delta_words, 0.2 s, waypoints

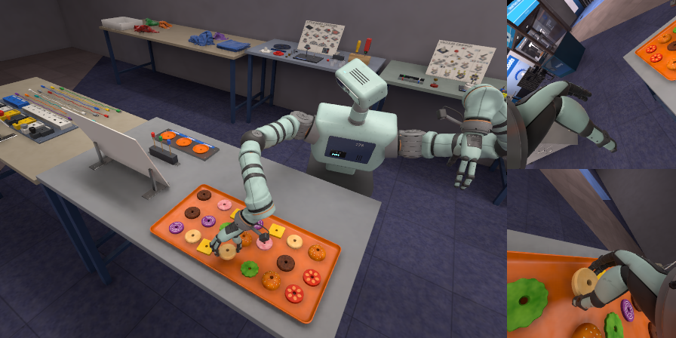R -52 740 542, -1 100 -1, -98 -1 -19, 52, tips 13 7 105, 18 71 106, 4 71 105. L 570 452 600, 0 100 0, 28 0 96, 81, tips 13 10 103, 18 -89 104, 3 -90 105. Base. Camera 782, 2 61 80, 100 -4 0

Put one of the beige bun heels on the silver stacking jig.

R left 13 up 26 away 35 cw 3 close 15t500503500i500498500m500498500 L away 1 tipaway 0 B500500500
